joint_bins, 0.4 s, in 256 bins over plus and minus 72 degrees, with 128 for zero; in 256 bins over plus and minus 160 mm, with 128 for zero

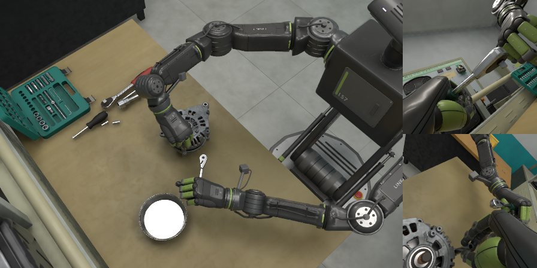R joints 86 45 -74 58 117 -92 -78, 549 -288 896, 2 0 -100, -6 100 0, 2, tips 15 38 124, 24 56 125, 6 55 124, -10 43 56, -22 42 51. L joints 70 6 -86 61 99 20 -29, 664 -165 905, 63 -63 -46, -30 35 -89, 0, tips 24 -67 106, 21 -45 62, 6 -40 64, -10 -39 62, -18 -34 50. Torso joints 298. Camera 855 181 1968, -30 -37 -88, -76 65 -1

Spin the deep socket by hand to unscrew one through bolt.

133 106 126 94 120 96 77 0 128 128 128 128 128 128 128 128 128 128 128 128 128 128 128 128 128 128 128 129 128 127 0 128 128 128 128 128 128 128 128 128 128 128 128 128 128 128 128
